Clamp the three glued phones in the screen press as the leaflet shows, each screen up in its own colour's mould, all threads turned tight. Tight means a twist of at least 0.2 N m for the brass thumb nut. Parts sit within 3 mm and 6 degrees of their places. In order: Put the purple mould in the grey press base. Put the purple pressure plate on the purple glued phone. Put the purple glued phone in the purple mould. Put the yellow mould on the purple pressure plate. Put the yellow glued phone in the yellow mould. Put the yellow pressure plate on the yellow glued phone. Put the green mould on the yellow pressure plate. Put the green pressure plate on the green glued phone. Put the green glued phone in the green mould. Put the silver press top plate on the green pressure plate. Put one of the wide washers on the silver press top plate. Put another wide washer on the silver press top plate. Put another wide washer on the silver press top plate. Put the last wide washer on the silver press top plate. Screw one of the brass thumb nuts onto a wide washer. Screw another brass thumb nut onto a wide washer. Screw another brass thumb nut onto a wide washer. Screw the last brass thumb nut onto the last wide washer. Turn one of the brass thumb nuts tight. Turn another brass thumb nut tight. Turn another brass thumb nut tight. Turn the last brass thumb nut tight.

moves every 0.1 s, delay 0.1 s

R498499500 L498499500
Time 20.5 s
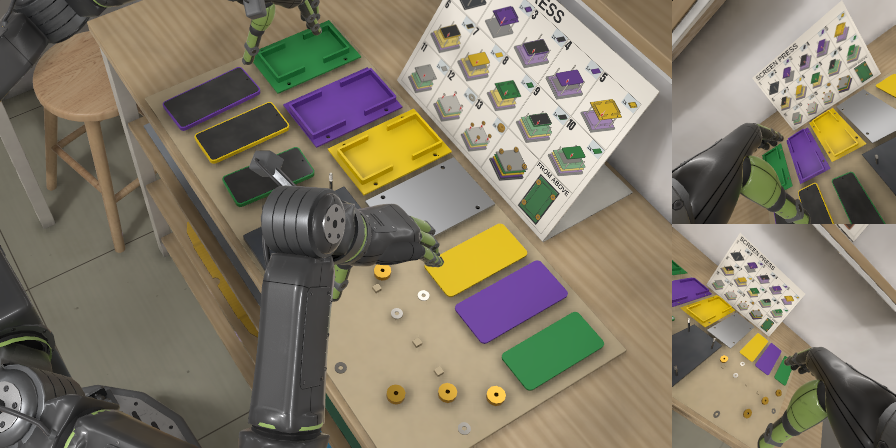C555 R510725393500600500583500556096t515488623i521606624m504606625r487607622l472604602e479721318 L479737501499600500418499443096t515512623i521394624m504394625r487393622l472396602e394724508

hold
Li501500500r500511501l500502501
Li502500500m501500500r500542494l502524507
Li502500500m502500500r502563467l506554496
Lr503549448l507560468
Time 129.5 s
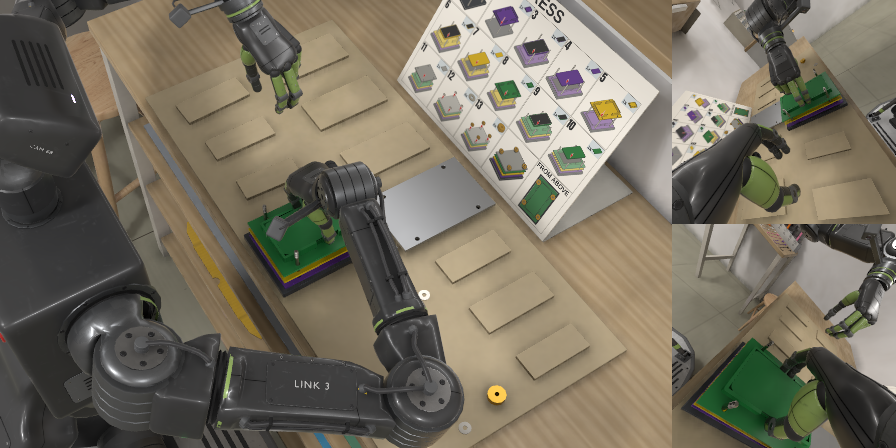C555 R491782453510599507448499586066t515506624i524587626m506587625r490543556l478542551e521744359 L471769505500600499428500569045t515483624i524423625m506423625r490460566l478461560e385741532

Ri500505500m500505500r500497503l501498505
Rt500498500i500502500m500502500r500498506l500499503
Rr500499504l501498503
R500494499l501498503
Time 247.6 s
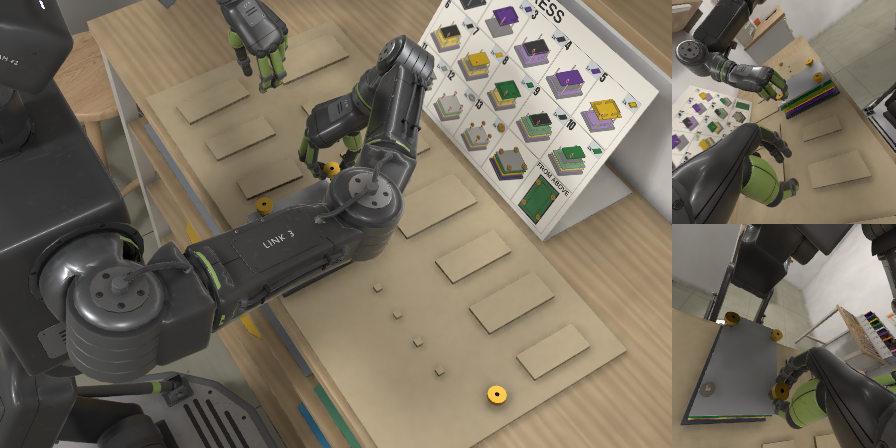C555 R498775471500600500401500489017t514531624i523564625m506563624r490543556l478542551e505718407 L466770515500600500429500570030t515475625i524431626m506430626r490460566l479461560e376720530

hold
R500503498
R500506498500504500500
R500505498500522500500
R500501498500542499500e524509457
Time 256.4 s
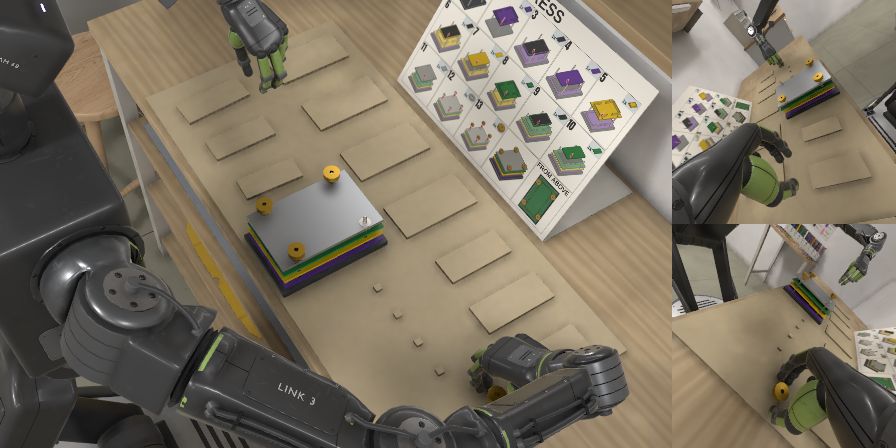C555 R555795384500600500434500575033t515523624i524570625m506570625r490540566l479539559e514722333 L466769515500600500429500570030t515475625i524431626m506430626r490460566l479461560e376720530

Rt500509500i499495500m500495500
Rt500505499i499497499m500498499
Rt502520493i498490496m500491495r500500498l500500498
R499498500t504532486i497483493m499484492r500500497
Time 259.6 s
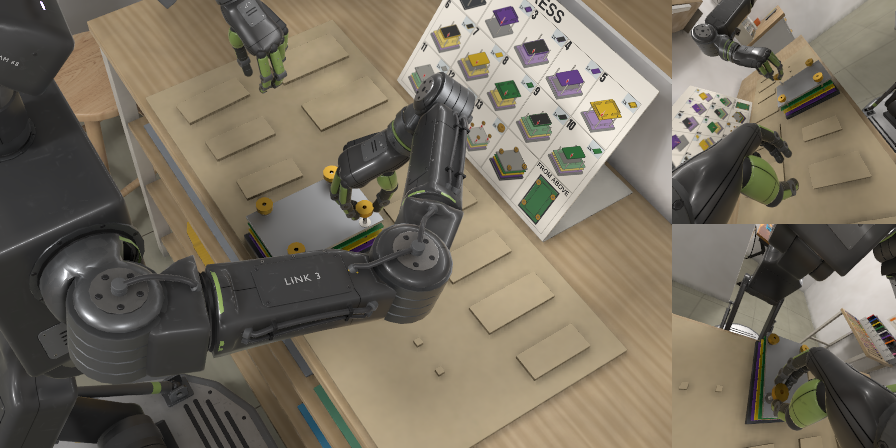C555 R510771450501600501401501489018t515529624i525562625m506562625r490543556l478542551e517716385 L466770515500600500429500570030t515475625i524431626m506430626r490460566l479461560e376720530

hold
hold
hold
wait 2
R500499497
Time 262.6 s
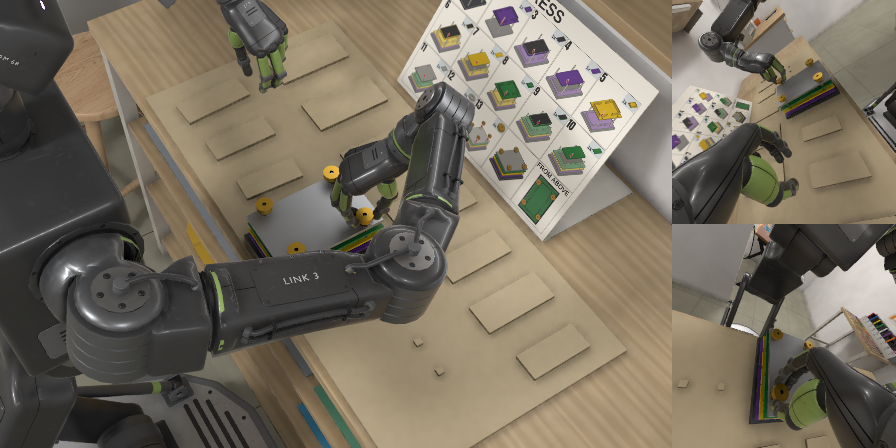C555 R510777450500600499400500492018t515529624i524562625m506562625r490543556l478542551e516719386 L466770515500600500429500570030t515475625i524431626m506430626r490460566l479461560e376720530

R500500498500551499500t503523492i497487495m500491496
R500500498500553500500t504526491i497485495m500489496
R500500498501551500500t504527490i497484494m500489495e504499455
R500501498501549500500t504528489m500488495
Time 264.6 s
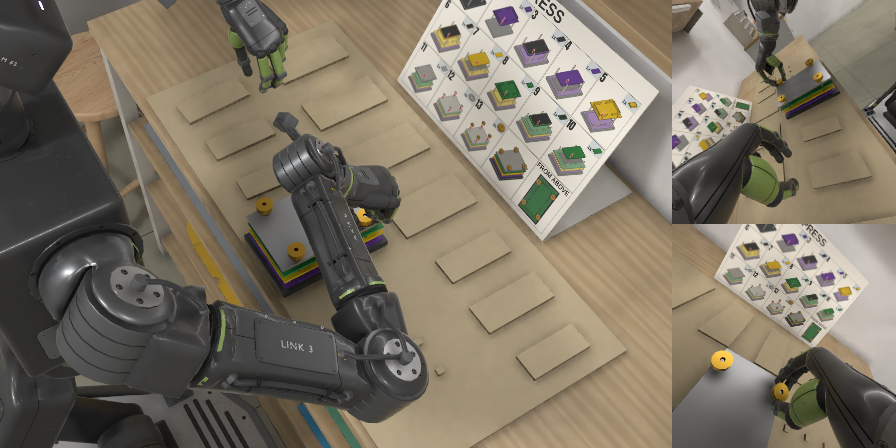C555 R510777450500600500590500544018t515530624i524563626m506562625r490543556l478542551e510741366 L466770515500600500429500570030t515476625i524430626m506430626r490460566l479461560e376720530

Rt500498500i500503500m501503500 L500498499
Rt500496500i500504500m500505500
Rt500493500i500508500m500509500r500499502l500499501
Rt500495500m500507500r500498506l501497503
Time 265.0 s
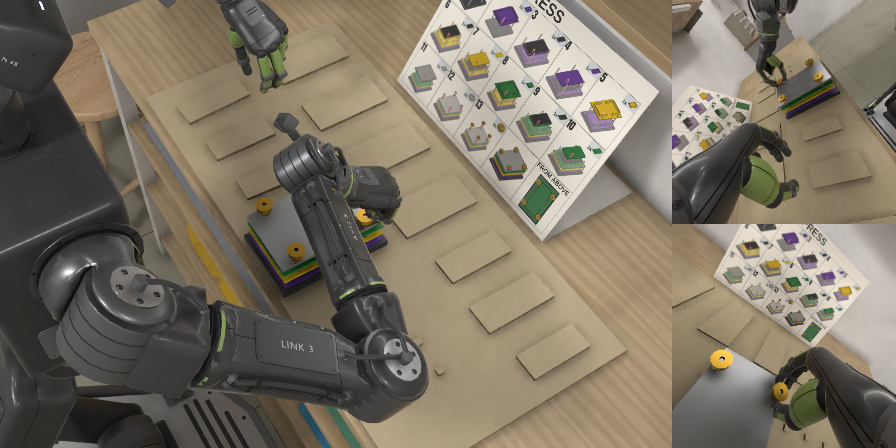C555 R510777449500600500590500544024t515526624i524566626m507565625r490543556l478542551e510741366 L466769515500600500429500570033t515477625i524429626m506429626r490460566l479461560e376720530

Rt500498500i500503500r500499504l501498506
Rl501498505
Rr500498504l500500502
R500498498l500500502 L499498498
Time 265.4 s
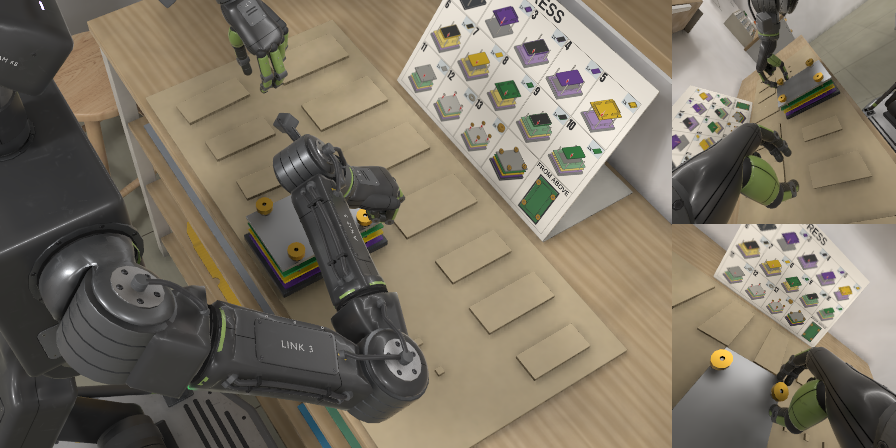C555 R510777449500600500590500544035t515522624i524571626m507572625r490541561l479539556e510741366 L466769515500600500429500570033t515477625i524429626m506429626r490460566l479461560e376720530

R500498498500493500500 L500499493500501500500
R500499499500484500500r500500502 L501500486500504500500
R500500499501482500500l500500502 L501501474501509500500
R499499498501483500500r500501501 L502501463501513500500
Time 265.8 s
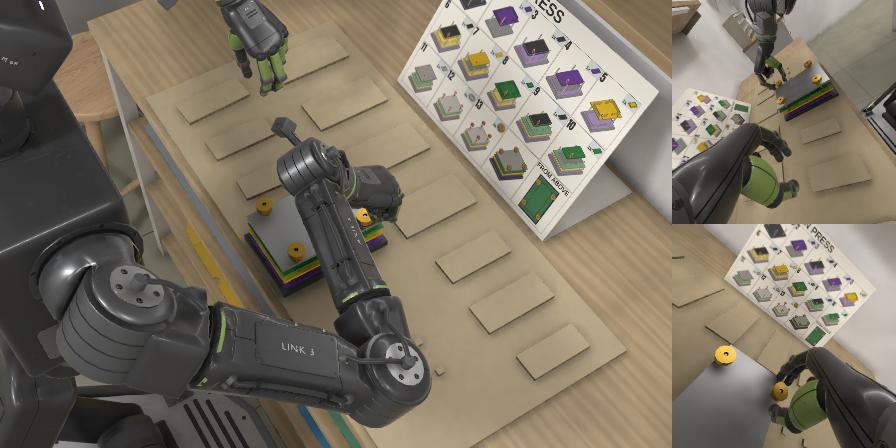C555 R510777449500600499584500554035t515522624i524571626m507572625r490539565l478539558e511739363 L466770513500600499431500572033t515477625i524429626m506429626r490460566l479461560e377721530

R499499498501483500500r500501501l501500501 L503501457500515500500
R499499499500484500500 L503501457500516500500e521508499
R500499499500484500500 L503501458500516500500e522506499
R500499499501484500500 L503501458500515500500e526510496
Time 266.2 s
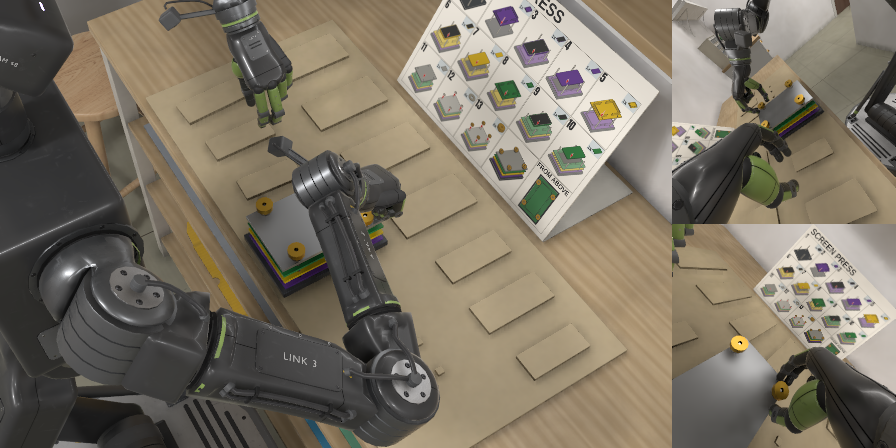C555 R510777449500600500569500572035t515522624i524571626m507572625r490540566l479539559e513737357 L467770498500600500446500584034t515477625i524429626m506429626r490460566l479461560e384724529

R500499499501483501500 L503501457500515500500e526511495
R499498499500483501500 L502501457500516500500
R500498499500483500500 L503500457500516500500
R499499499501482500500e504489493 L503501457500515500500
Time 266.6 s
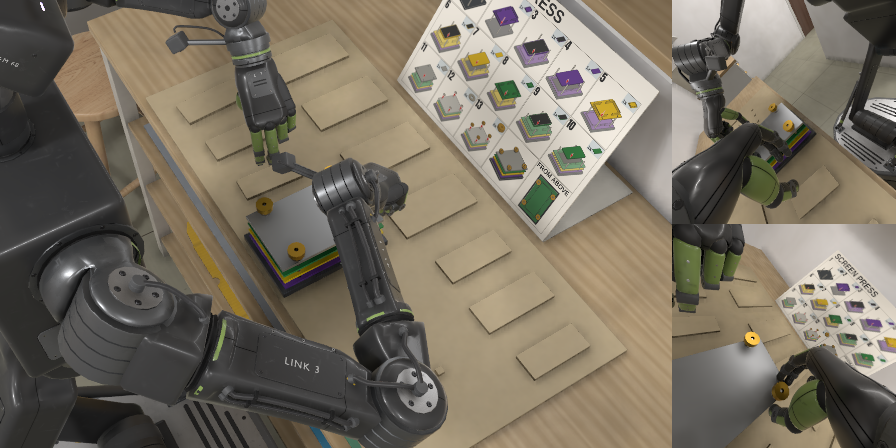C555 R510777449500600499546501589035t515522624i524571626m507572625r490540566l479539559e514733353 L468771477500600500470500595034t515477625i524429626m506429626r490460566l479461560e395728527

R499499499501481500500 L503503458500515500500
R500498499500481500500 L502504461500514500500
R500499499500480500500 L501510472500510500500
R499498500501479500500 L500518486500505500500
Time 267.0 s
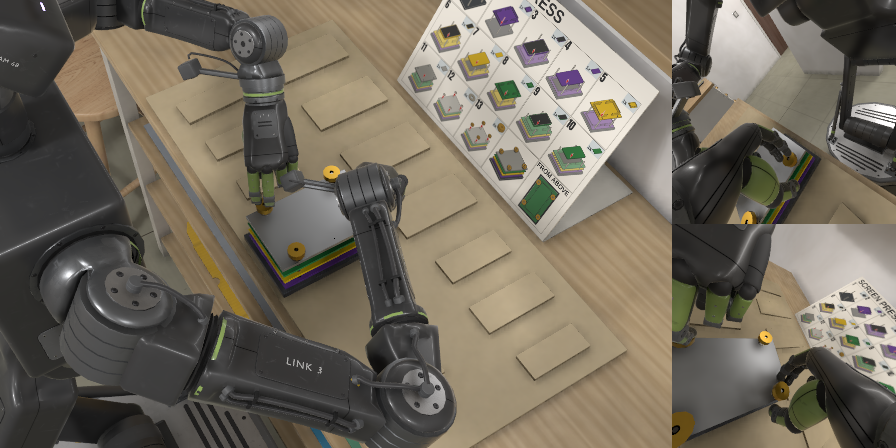C555 R510777449500600499519501598035t515522624i524571626m507572625r490540566l479539559e516729350 L470773459500600500493500600034t515477625i524429626m506429626r490460566l479461560e409733522

R498499500501486500500 L499516495
R499499500500494500500 L499506499
L499500500500500500500
hold
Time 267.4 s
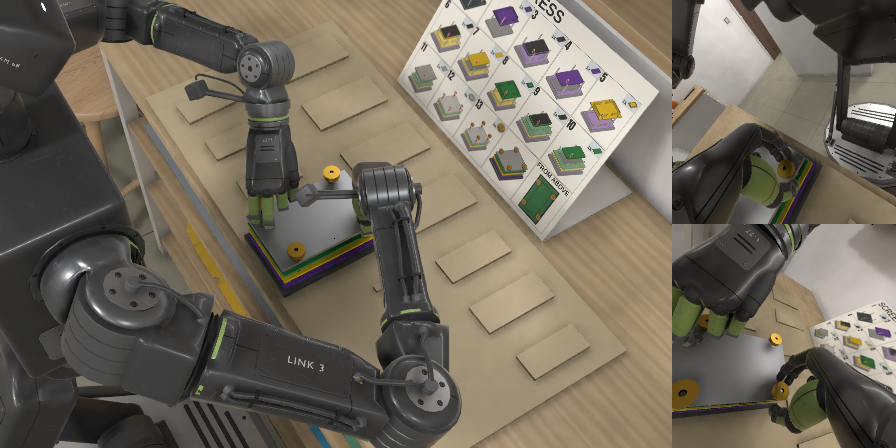C555 R510777449500600500498500600035t515522624i524571626m507572625r490540566l479539559e517727350 L470779455500600500497500600034t515477625i524429626m506429626r490460566l479461560e411736520

hold
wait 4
R498499500
hold
hold
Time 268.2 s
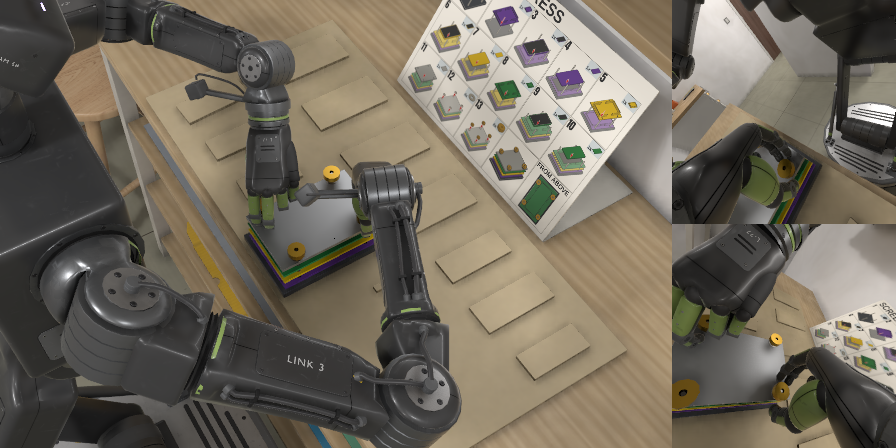C555 R510777449500600500498500600035t515522624i524571626m507572625r490540566l479539559e517727350 L470779455500600500497500600034t515477625i524429626m506429626r490460566l479461560e411736520

R492499507 L505496494
R487498514 L510494488
R489498515 L509495486
R494498514 L504498486
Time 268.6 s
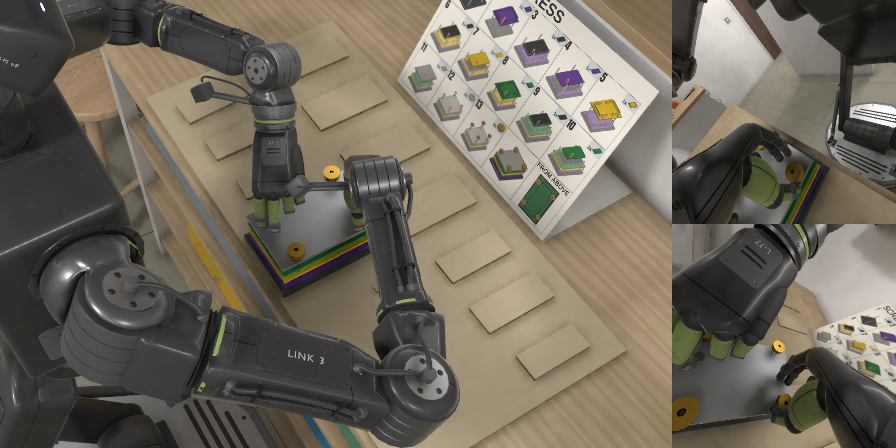C555 R507777453500600500498500600035t515521625i524571626m507572625r490540566l479539559e517728354 L473777453500600501497499600036t515480625i524429626m506429626r490460566l479461560e414736518

R498498513 L500499485t500495499
R504498512t498505499 L495499485t501493499
R508498509t497506499 L490499488t503491499
R512498505t495506499 L486499492t506491499
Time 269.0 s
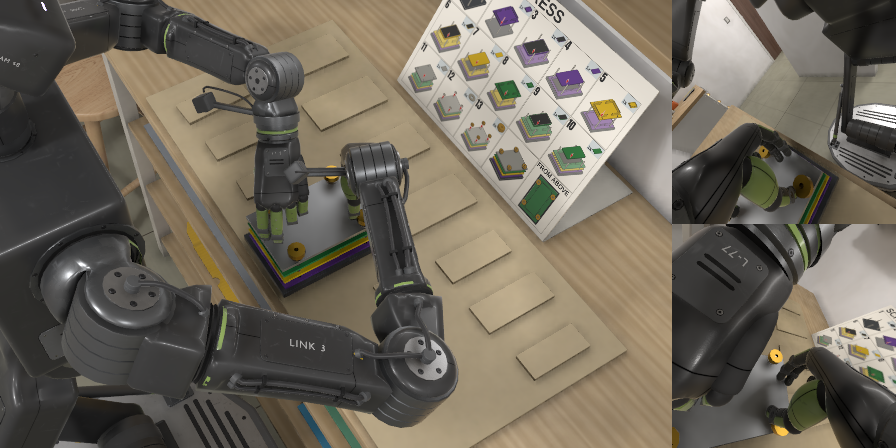C555 R507777459499600500498500600036t519520625i524571626m507572625r490540566l479539559e517728359 L473777447500600501497499600039t508482624i524429626m506429626r490460566l479461560e418737516

R514499500 L484500497t510492499
R514500495t492499500 L484501503t512497500
R512500491t492495500 L487501508t510503501
R508501487t493492501 L492501512t506506502
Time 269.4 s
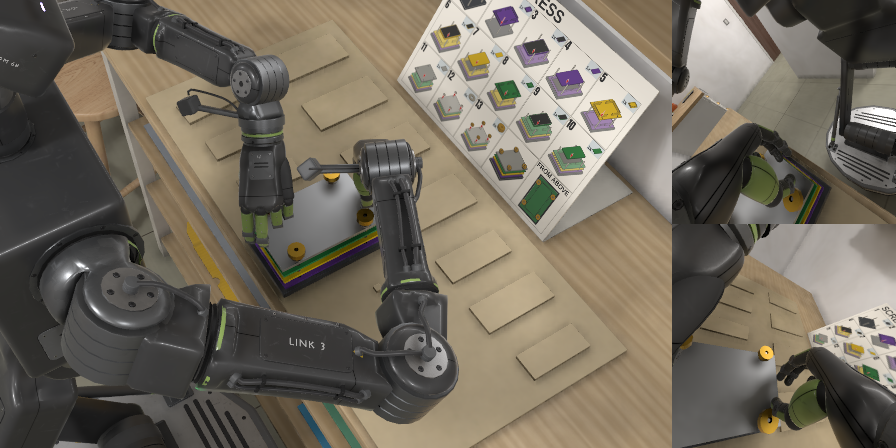C555 R512776459500600500498500600025t516531623i524571626m507572625r490540566l479539559e517728360 L468777446500600500498500600026t517470623i524429626m506429626r490460566l479461560e415738517

R502501485t496489502 L498500512t502506502
R497501484t499488502 L503499511t499506501
R491501487t503487502 L507499508t496503501
R487501491t506490502 L510499505t494502500
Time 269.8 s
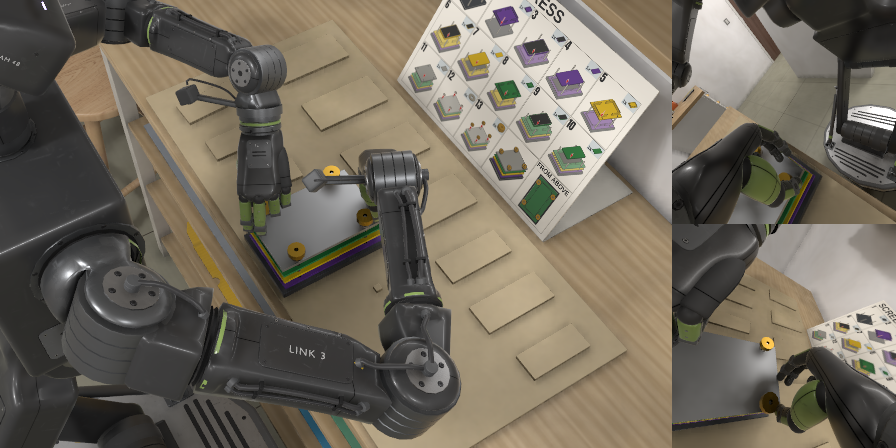C555 R513777454500600500498500600033t507524623i524571626m507572625r490540566l479539559e517727355 L468777452500600500497500600033t521477624i524429626m506429626r490460566l479461560e411737519

R485500497t508494501e501498499 L511498500t493501500
R486499502t508500501e501499504 L512498495t493499499
R491499507t505502500 L510499491t493497499
R494499510t502505500 L506499487t495494499
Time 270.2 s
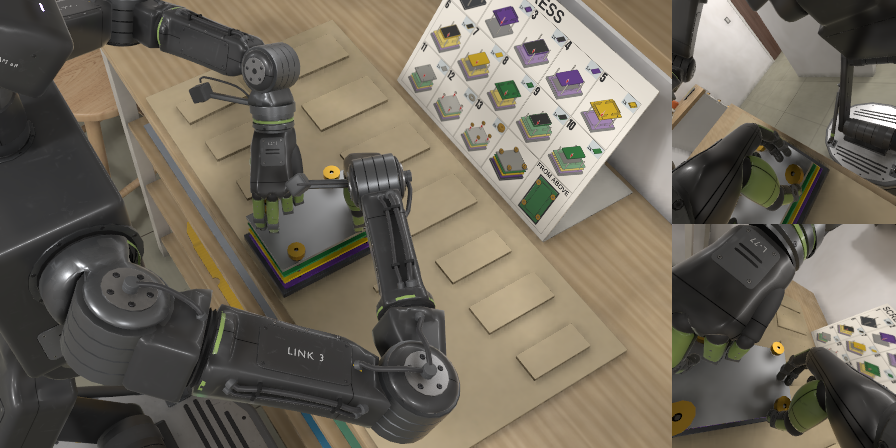C555 R507777454500600500498500600041t516516625i524571626m507572625r490540566l479539559e517727354 L473777452500600500497500600040t515483625i524429626m506429626r490460566l479461560e414737518

R498499511t499506499 L501499485t498493499
R503499511t498507499 L495499486t501494499
R507499509t497505499 L490500489t504494500
R511498506t495505499 L488500494t504497500
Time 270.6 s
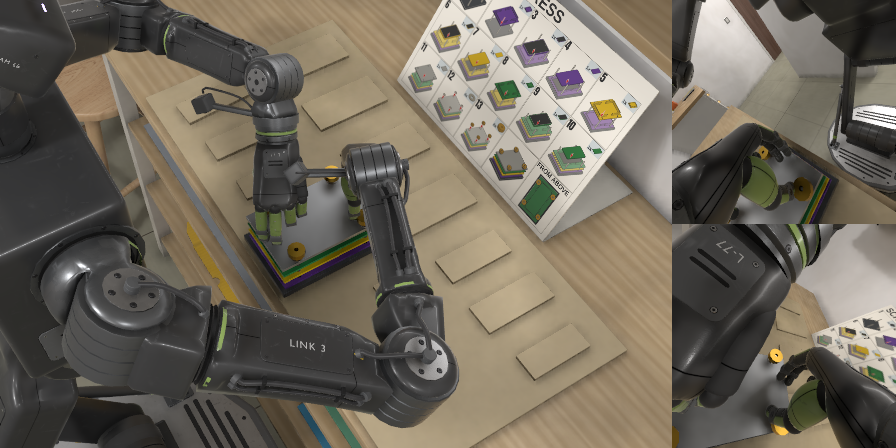C555 R507777459499600500498500600037t520520625i524571626m507572625r490540566l479539559e517728359 L473777447500600501497499600034t509477624i524429626m506429626r490460566l479461560e418738516

R514498501t493504499 L486500499t507498500
R515499495t491501500 L485500503t509501501
R512501490t492496500 L488500508t509505502
R507501487t493493501 L493501512t507509502
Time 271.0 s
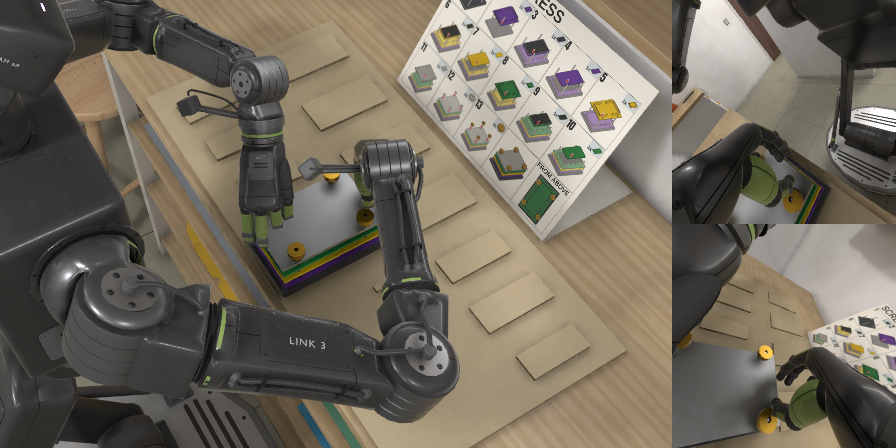C555 R512776459500600500498500600026t515531623i524571626m507572625r490540566l479539559e517727360 L468777446500600500498500600026t514469623i524429626m506429626r490460566l479461560e415738517

R501501485t496490502 L498501513t504510502
R496501485t499488502 L503500513t500511502
R490501488t503489502 L507500511t497510501
R488501490t506491501 L509499507t496506500e504495501
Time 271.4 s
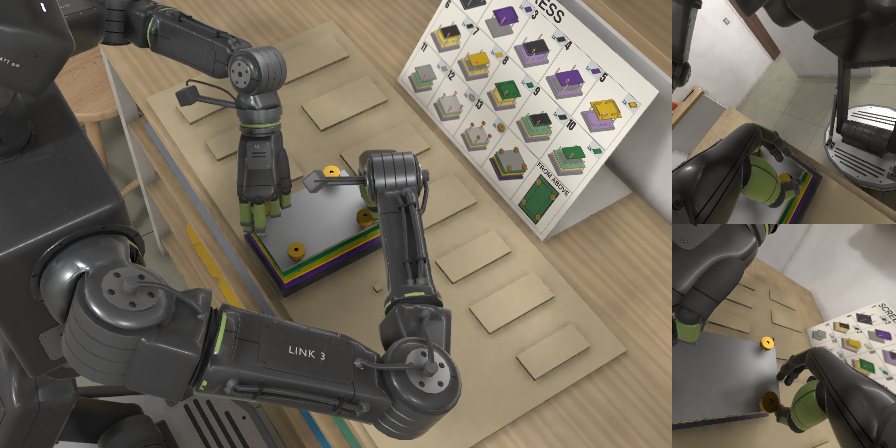C555 R513777454500600500498500600033t507523624i524571626m507572625r490540566l479539559e517727355 L468778452500600500497500600036t520479625i524429626m506429626r490460566l479461560e411737519

R491500489t508495501 L506501506t495502500
R496499488t508499501 L501503508t497497500
R499499492t503504500 Lt498496500
Rt500505499 Lt499496500
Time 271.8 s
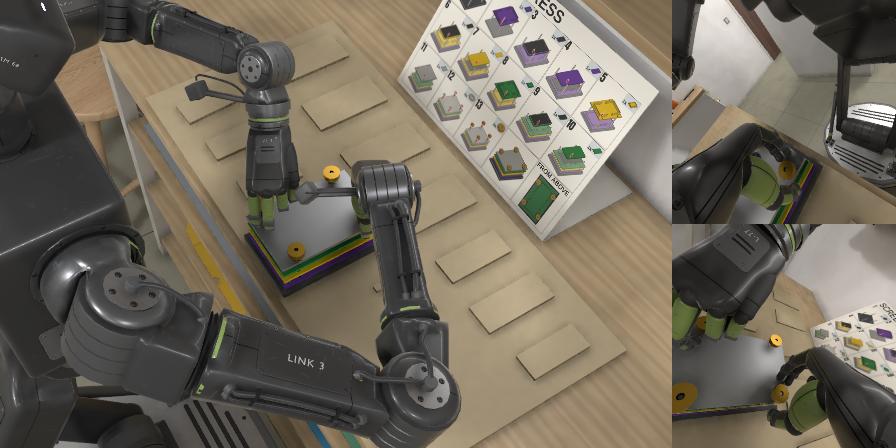C555 R510777450500600500498500600040t515517625i524571626m507572625r490540566l479539559e517727351 L470779455500600500497500600037t516481625i524429626m506429626r490460566l479461560e411736520

Rt499505499 L500499500
hold
R499499499t500501500
hold
hold
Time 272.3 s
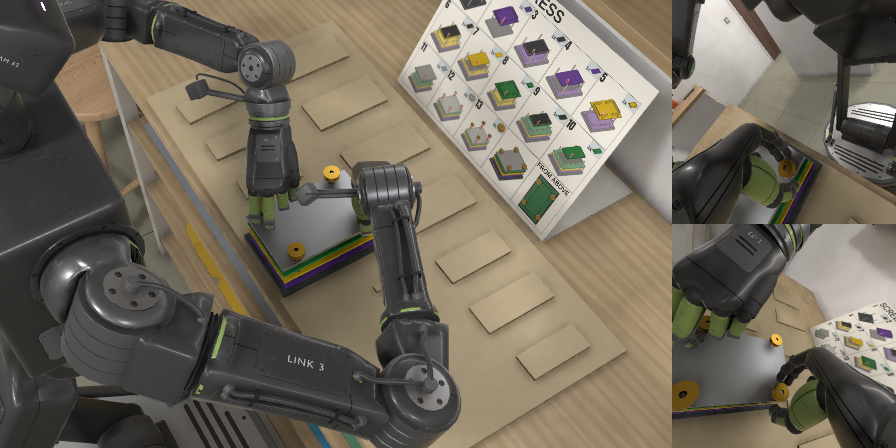C555 R510777450500600500498500600035t515522624i524571626m507572625r490540566l479539559e517727350 L470779455500600500497500600034t515478625i524429626m506429626r490460566l479461560e411736520

hold
R493500507 L505497494
R487500514 L510495488
R488500515 L508497486
R494499514 L504499486t500498499
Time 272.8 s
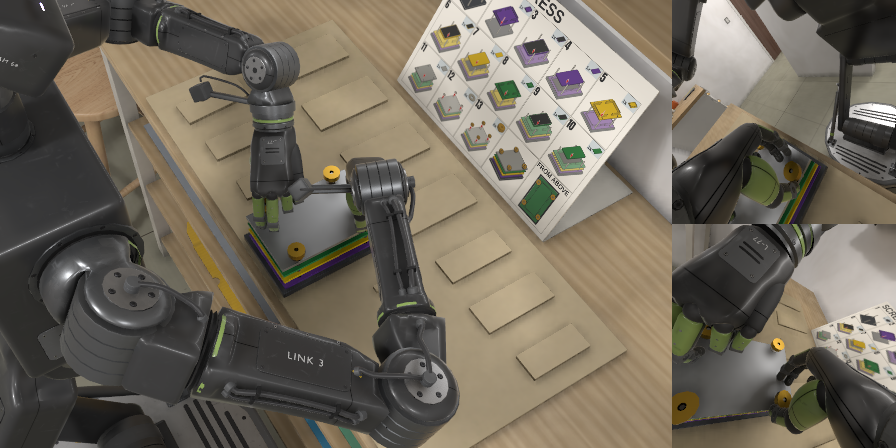C555 R507777453500600500498500600035t515521624i524571626m507572625r490540566l479539559e517728354 L473778453500600500497500600036t515480625i524429626m506429626r490460566l479461560e414736518

R499498513 L499499486t501495499
R503498512t499505499 L495499486t502493499
R508498509t497506499 L490499488t504491499
R512498506t495506499 L486499491t507490499
